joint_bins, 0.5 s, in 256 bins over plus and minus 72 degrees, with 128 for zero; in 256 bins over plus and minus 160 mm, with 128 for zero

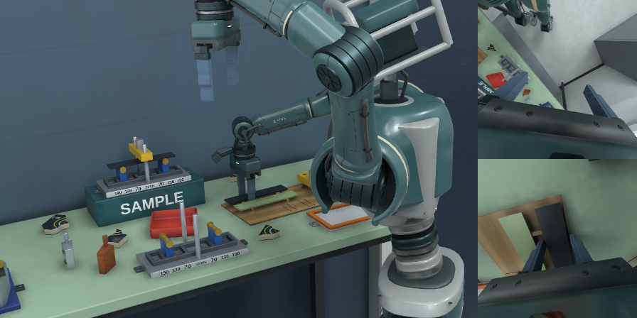R joints 82 57 -96 82 -93 77 -23, 507 -370 925, 0 -1 -100, 76 -65 1, 49. L joints 9 145 26 88 -29 115 -158, 276 311 1421, 0 0 -100, 0 100 0, 110. Torso joints 454. Base. Camera -195 1411 1688, 36 -88 -32, -93 -36 -6

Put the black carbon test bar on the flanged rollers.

128 128 128 128 128 128 128 0 128 128 128 128 128 128 128 255 128 128 128 128
